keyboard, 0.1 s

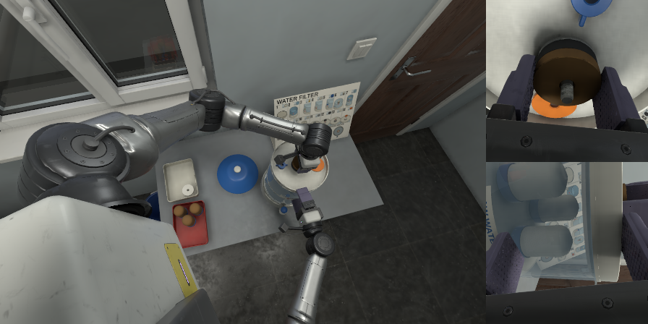R 208 763 158, -24 17 96, -4 -98 17, 94. L 210 705 273, 0 100 0, -11 0 99, 56. Base. Head 60 69. Camera 1819, 0 93 36, 100 0 0

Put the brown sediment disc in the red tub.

L> d1 r1 x3
